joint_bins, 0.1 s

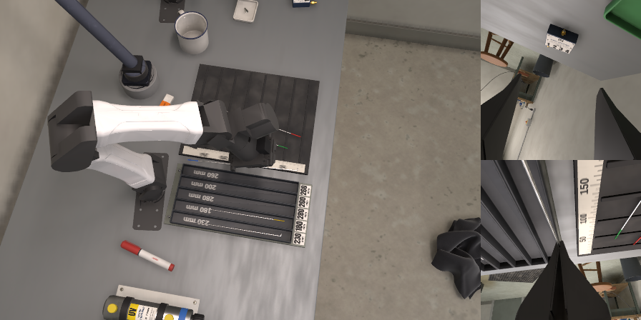R joints 15 -20 134 40 99 17, 299 -249 60, 45 -3 -89, 6 100 -1, 0. L joints -3 -41 139 37 87 9, 301 296 123, 72 -2 -70, -12 98 -15, 75. Camera 302 -595 1032, -2 35 -94, 100 4 -1

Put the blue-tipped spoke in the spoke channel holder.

123 125 133 126 128 126 0 128 128 128 128 128 128 255
